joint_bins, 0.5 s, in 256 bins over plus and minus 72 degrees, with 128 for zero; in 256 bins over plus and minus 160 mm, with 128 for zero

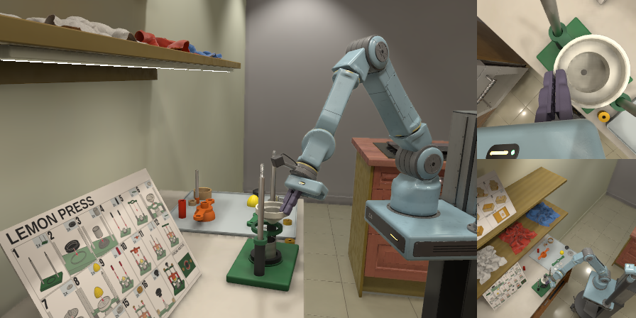R joints -14 32 20 114 41 -5 129, 558 299 170, 50 40 -77, 63 -78 0, 2. Torso joints 595. Base. Camera 733 1178 495, -6 -97 -22, -100 6 1

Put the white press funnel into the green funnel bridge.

131 131 131 126 127 128 127 0 128 128 128 128
